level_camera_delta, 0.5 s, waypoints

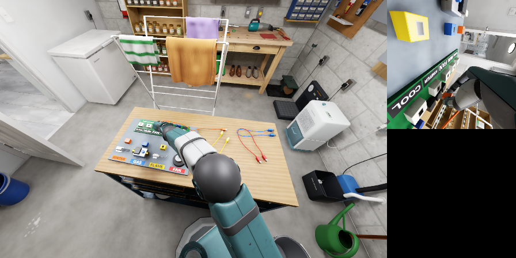R -177 612 520, 18 57 80, -98 6 18, 1, tips 15 35 125, 16 59 126, 7 44 67. Base. Head 58 52. Camera 684, 0 79 62, 100 0 0

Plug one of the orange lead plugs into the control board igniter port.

R500483502500500501499t501505499i500495498m500500501 B500500500 E499500
